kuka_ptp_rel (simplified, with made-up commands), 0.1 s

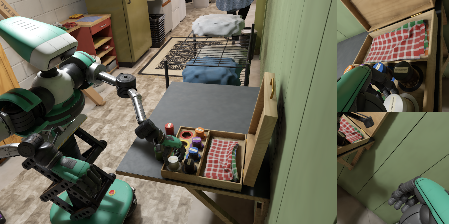R joints 95 109 -77 132 -99 53 -157, 426 -374 200, 14 2 -99, 99 9 14, 35, tips 15 22 124, 21 71 125, 4 72 125, -13 72 122, -27 73 109. L joints 91 -9 -91 50 47 -91 99, 622 -65 64, 0 0 -100, -79 -62 0, 43, tips 16 -10 124, 21 -67 126, 4 -69 126, -12 -60 121, -28 -62 109. Torso joints 215. Base. Camera 881 -825 837, -28 79 -55, 96 28 -8

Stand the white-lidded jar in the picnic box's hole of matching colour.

L: GRIP(64.0)
L: SET_thumb({thumb_x 0.0, thumb_y 3.7, thumb_z 0.0})
L: SET_index({index_x 0.1, index_y -5.8, index_z 0.0})
L: SET_middle({middle_x 0.0, middle_y -5.0, middle_z 0.1})
L: SET_ring({ring_x 0.0, ring_y -13.2, ring_z 0.0})
L: SET_little({little_x -1.0, little_y -9.2, little_z 0.0})
